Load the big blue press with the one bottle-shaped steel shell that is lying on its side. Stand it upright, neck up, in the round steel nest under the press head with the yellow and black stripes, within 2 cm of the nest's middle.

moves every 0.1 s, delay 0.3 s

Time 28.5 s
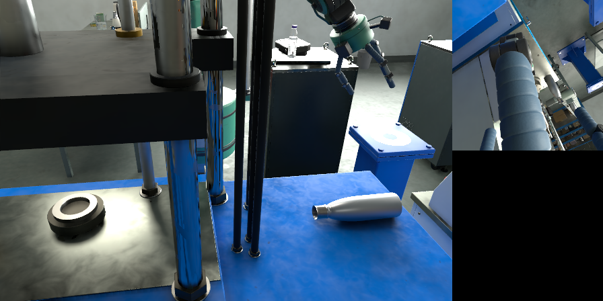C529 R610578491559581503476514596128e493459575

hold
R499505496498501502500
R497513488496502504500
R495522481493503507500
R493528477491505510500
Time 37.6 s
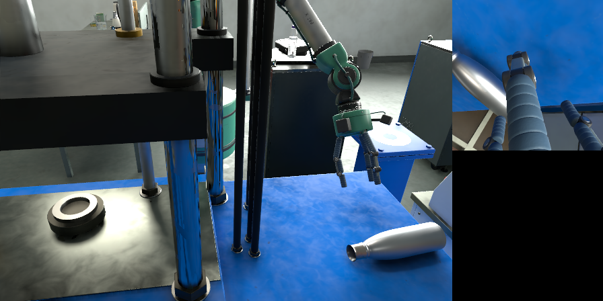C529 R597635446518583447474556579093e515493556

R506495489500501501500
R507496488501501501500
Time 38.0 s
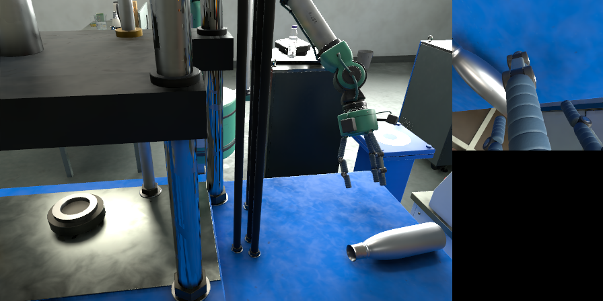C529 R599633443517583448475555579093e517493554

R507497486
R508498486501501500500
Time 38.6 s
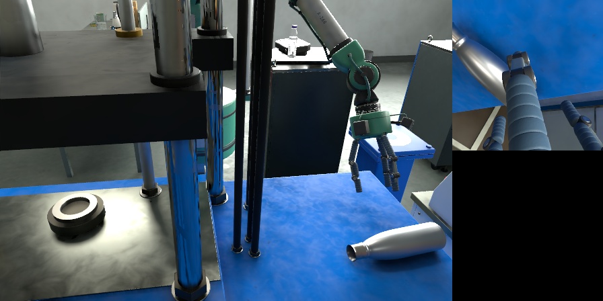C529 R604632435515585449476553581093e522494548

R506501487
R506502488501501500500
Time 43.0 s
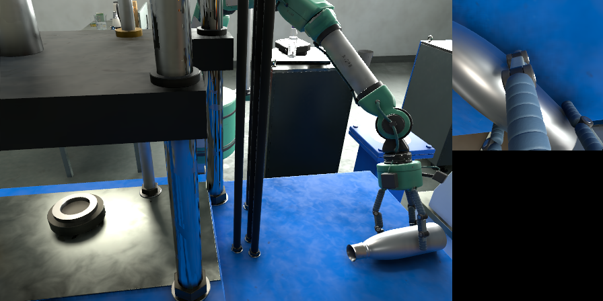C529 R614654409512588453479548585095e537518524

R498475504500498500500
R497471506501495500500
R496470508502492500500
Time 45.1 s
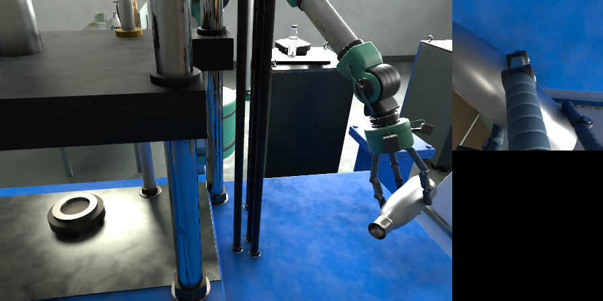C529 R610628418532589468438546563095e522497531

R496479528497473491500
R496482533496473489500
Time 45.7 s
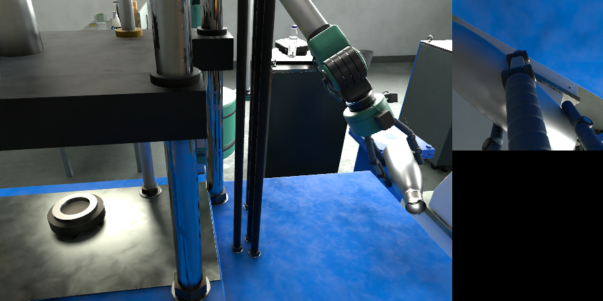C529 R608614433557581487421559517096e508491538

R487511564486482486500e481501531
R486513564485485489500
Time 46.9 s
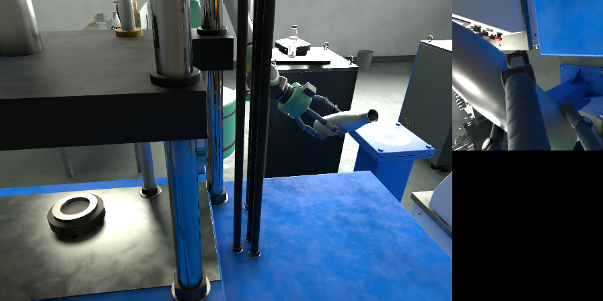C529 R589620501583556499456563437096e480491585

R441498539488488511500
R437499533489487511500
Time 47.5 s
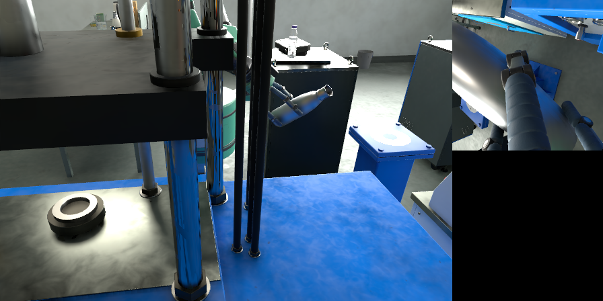C529 R555619531572569498466532412096e461486622

R449500510499486503500
R450501508500486502500
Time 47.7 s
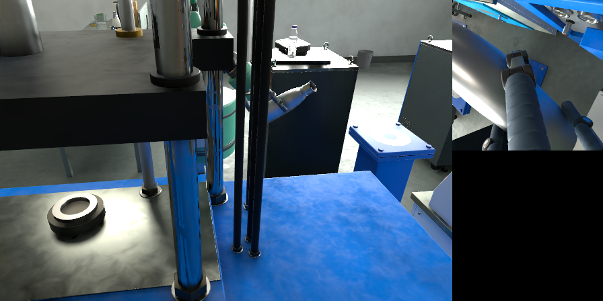C529 R544619535570571498471526408096e461486631

R450501506501485501500
R450501503502485501500
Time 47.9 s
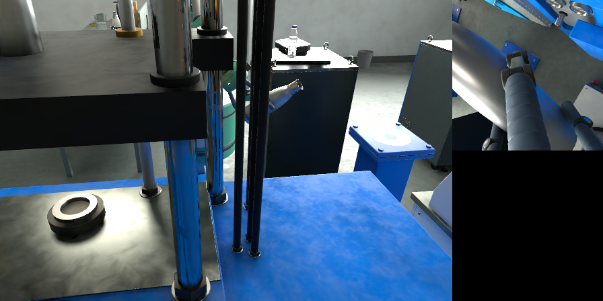C529 R530619538566575504483521404096e465485634

R448501500502485500500
R442500495502484498500
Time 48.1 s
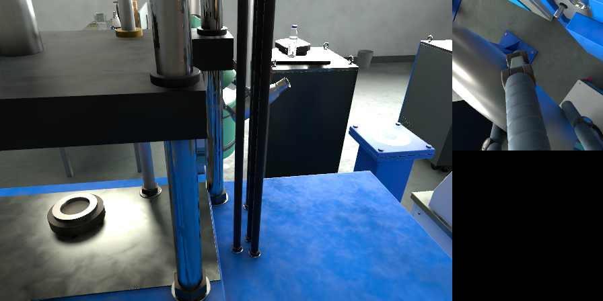C529 R519619540566575510492520402096e469485633

R438500490502484496500
R438501481502486495500
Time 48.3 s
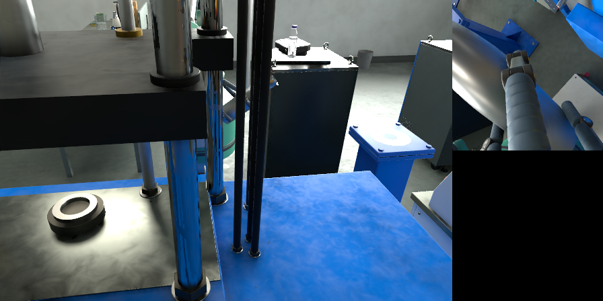C529 R509619540565574517503520402096e473484627

R439501474501488494500
R442501467500492493500
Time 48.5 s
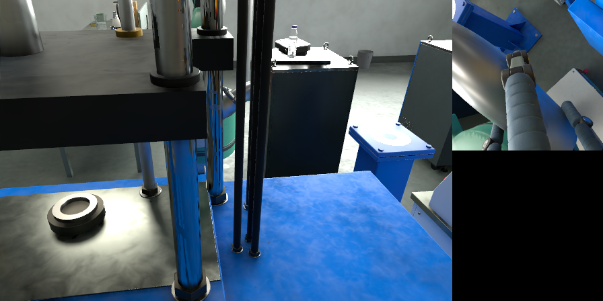C529 R500619540564573522511520403096e473483616

R446500463499496492500
R449499459497500491500
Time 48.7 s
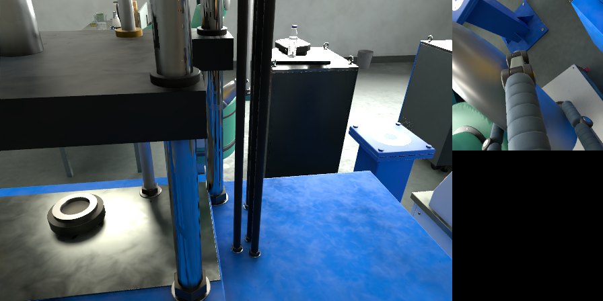C529 R487619537565570530523520405096e470483602

R450500455497503490500
R450500453497507489500
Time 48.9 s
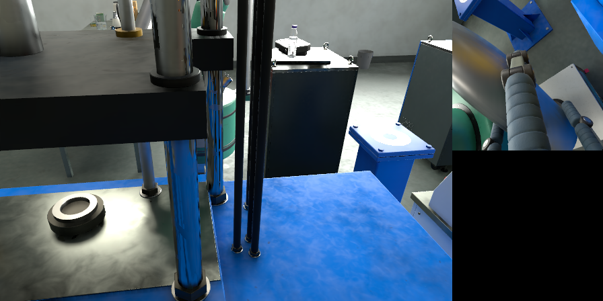C529 R472619529567565536532518407096e463485589

R450500451496512488500
R450500450495517488500
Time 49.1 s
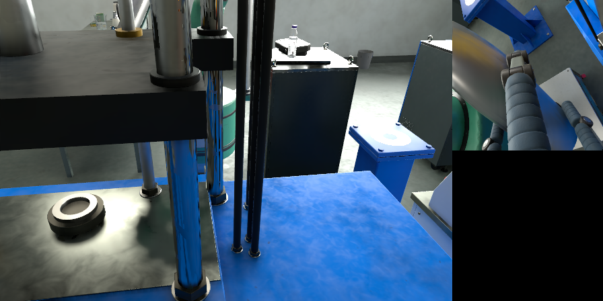C529 R464618523570562536534515407096e455488577

R450500449495522488500
R451500450496526489500
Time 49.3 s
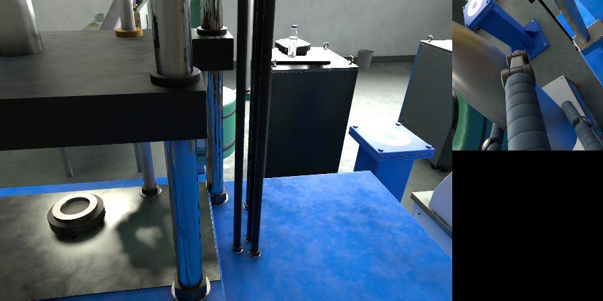C529 R451618511577555531531509405096e446492567

R455500454497529489500
R459500457497530490500
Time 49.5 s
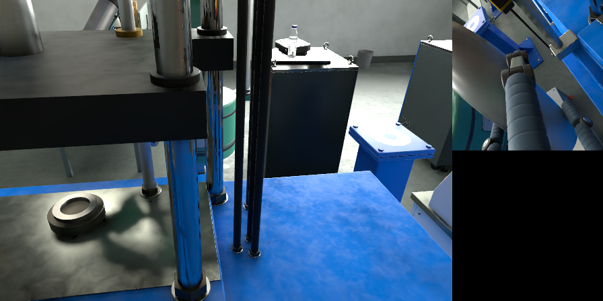C529 R441618500585549520521503402096e437496560

R462500457496530490500
R465500456496530489500
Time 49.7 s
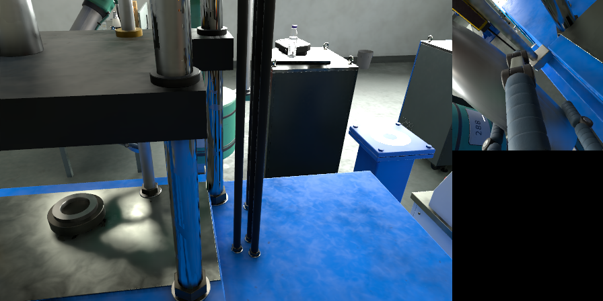C529 R433618492590543508509500400096e427501556

R467500453496530489500
R469501447495529489500
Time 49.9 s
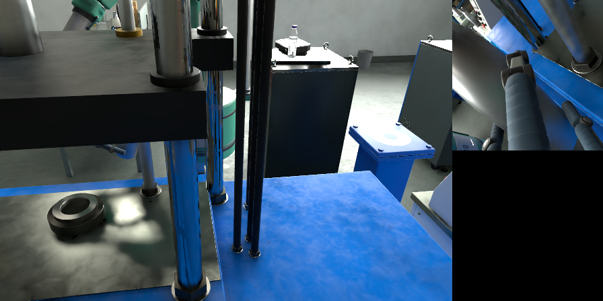C529 R423618480592534484483498401096e421504556

R472500439493528488500
R475501437493525489500
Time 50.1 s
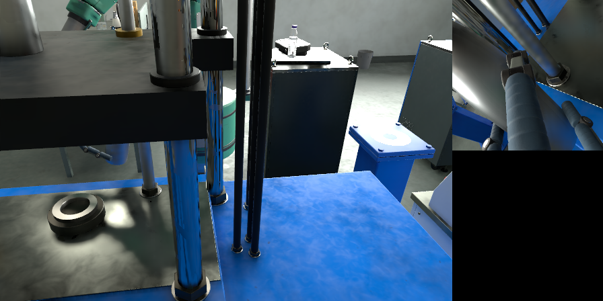C529 R417618473590529469468497405096e417507556

R479501440493522491500
R484500448495518494500
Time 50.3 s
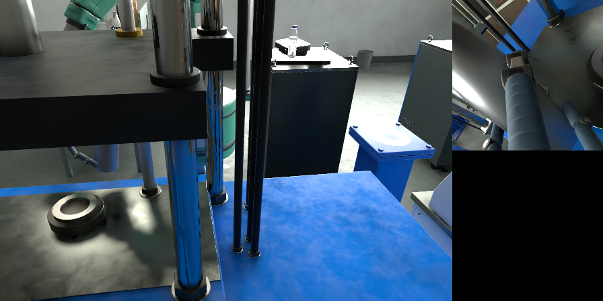C529 R409618460582518446445498416096e414510555

R487501456497515496500
R489500466498512498500
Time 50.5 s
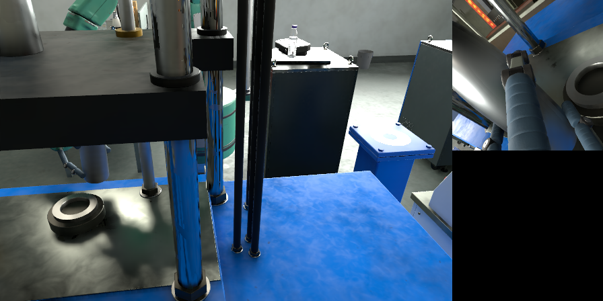C529 R404618447573509432432499427096e412514552

R491500474499509499500
R495500484500506499500
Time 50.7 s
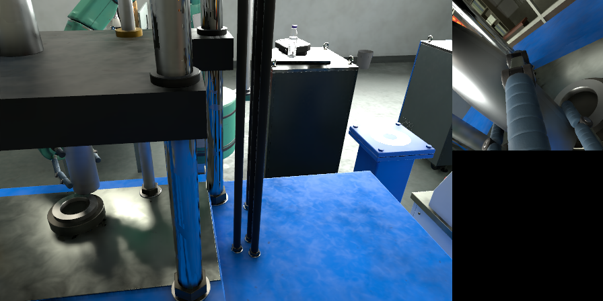C529 R400618435564502423423499436096e412517548

R498500493
hold
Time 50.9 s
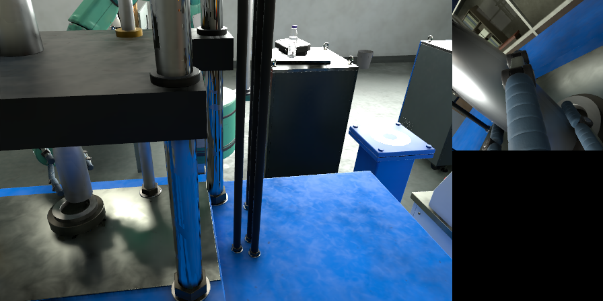C529 R398618428557500418418499443096e413519545

R500500500
hold
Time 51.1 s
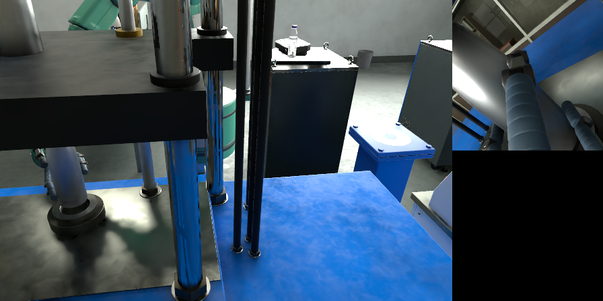C529 R397618424554500416416499446096e413519544

R502501498
R504502496
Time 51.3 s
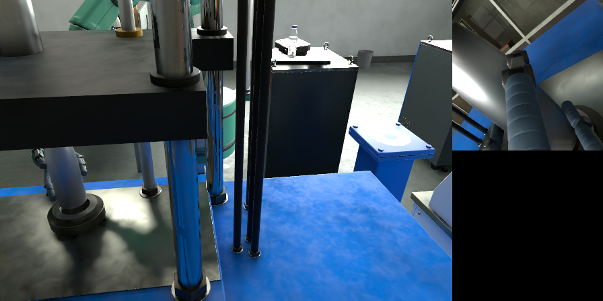C529 R397618423553500415415500447095e413519544

R504504496
R502505498
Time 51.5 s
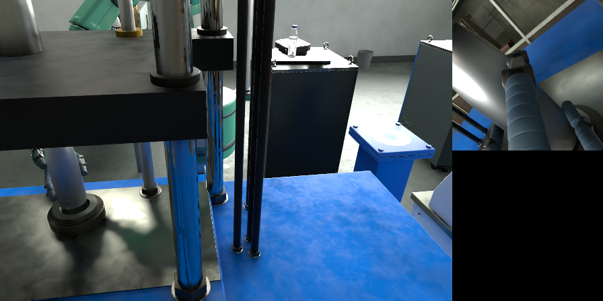C529 R397618423553500415415500447095e413519544

R500506500
R500506500
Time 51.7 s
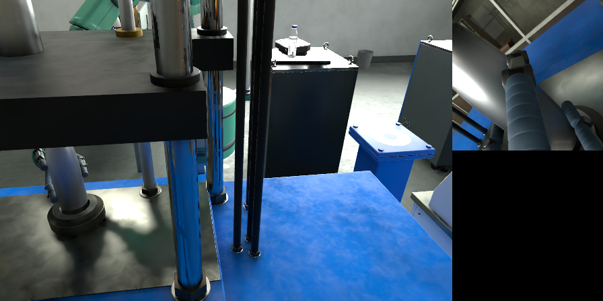C529 R398619422553500415415500447095e414520543

R500505500
R500505500
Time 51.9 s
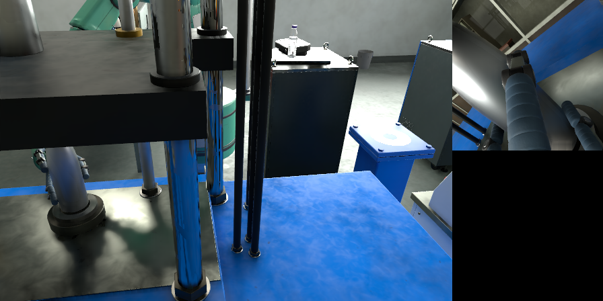C529 R398620422553500415415500447095e414520543

R500506500
R500506500
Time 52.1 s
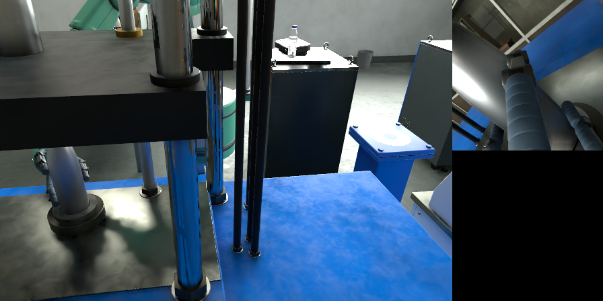C529 R398621422553500415415500447095e413521542

R500504500
Re495494495
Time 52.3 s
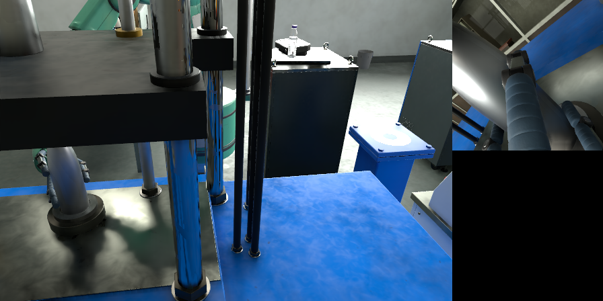C529 R398623422553500415415500447095e413522542

R500501500501500500500
hold
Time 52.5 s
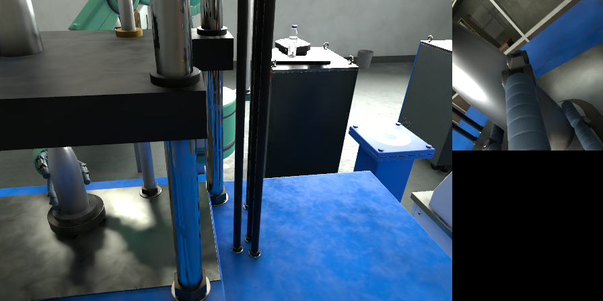C529 R398624422553500415415500447095e412523542

R501501501501500500514
R501501501501500500509e497497497
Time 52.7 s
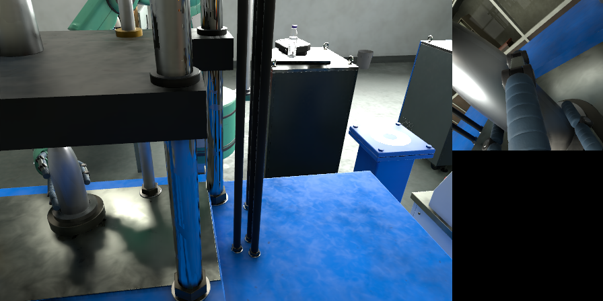C529 R398624422553500415415500447095e412523541

Re498498499
R500501500
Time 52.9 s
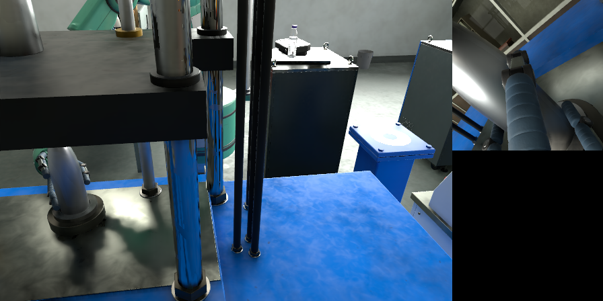C529 R398624422553500415415500447095e412523541

hold
R500500500500500500500
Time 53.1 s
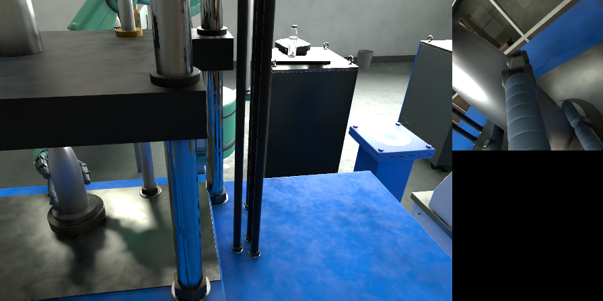C529 R398624422553500415415500447095e411522541

hold
R497499505
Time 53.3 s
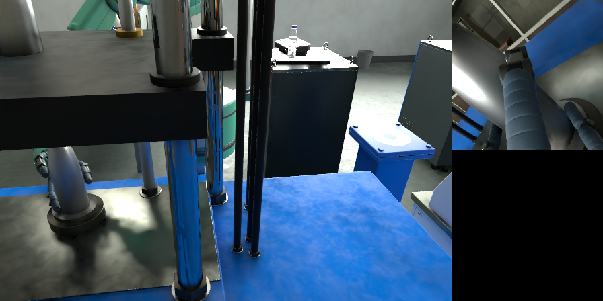C529 R398624422553500415415500447104e411522540

R492497514500500500506
R486495524
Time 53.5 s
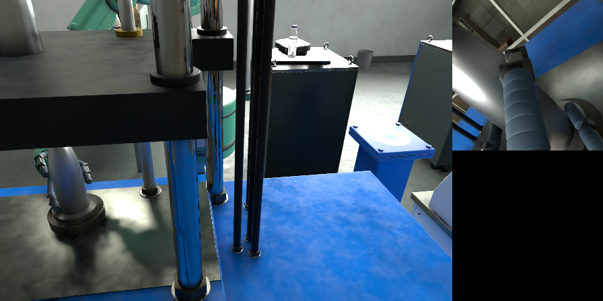C529 R398624422553500415415500447104e411522540

R482493531500500500520
R480493537503500502500
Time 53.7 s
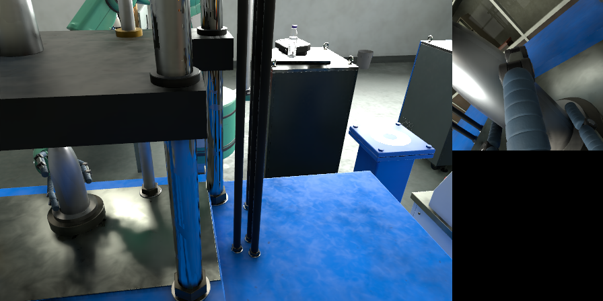C529 R397624423553500415415500447105e411522541

R479493543508500504523
R479493545512499507500
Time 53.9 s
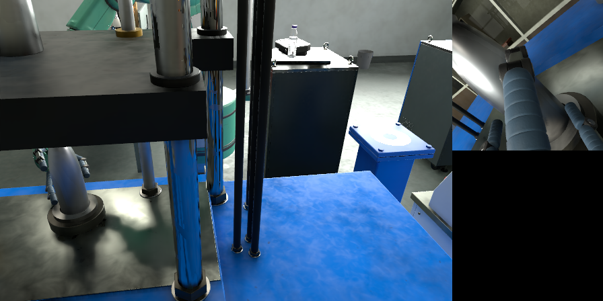C529 R394623429553500415415500447105e410521544

R480494543515499509500
R482495542516499510500
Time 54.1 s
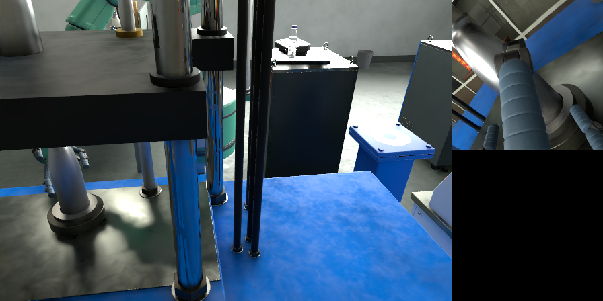C529 R390622435552502415415500448118e409518548

R483495543517499510500
R483496541516499510500
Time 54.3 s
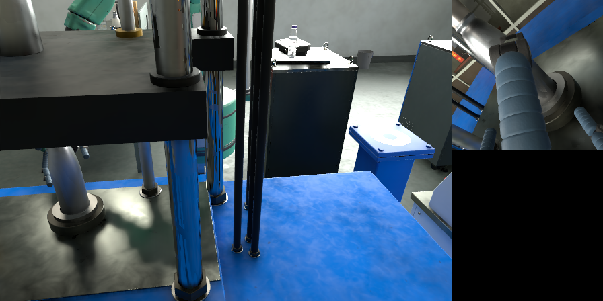C529 R385621447552514416415500448128e409512555

R484496539514499509500
R487496534510499506500
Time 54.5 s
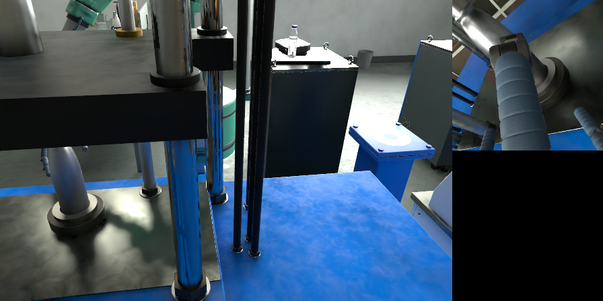C529 R381620456550527418415500448128e412505562

R489496528506499503500
R493498518504499502500
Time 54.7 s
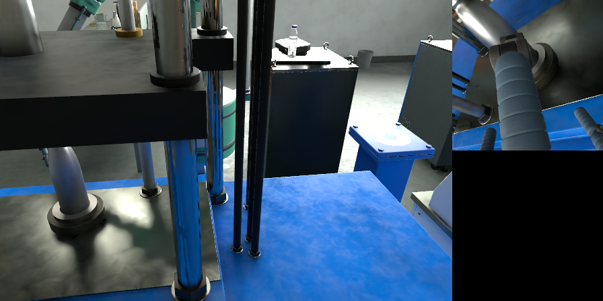C529 R378619464548539421415500448128e416499568

hold
hold
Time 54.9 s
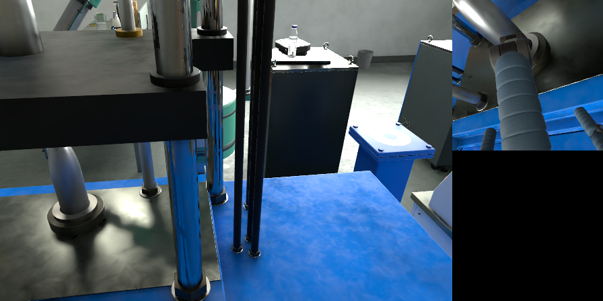C529 R375618471547545424415500448128e418495572

hold
hold
